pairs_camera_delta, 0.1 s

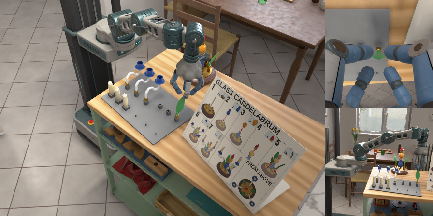R 97 -69 1290, -7 73 68, -5 68 -74, 31, tips 0 -25 157, 25 0 157, 0 25 157, -25 0 157. Base. Camera 1042, 0 -69 -72

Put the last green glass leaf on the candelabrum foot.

position x=-1 y=+4 z=+3 rotation rx=+0.0 ry=+0.0 rz=+0.0 grip=-1 index index_x=+0 index_y=+0 index_z=+0 middle middle_x=+0 middle_y=+0 middle_z=+0 ring ring_x=-1 ring_y=+0 ring_z=+0 | base forward=+0 left=+0 turn_left=+0.0
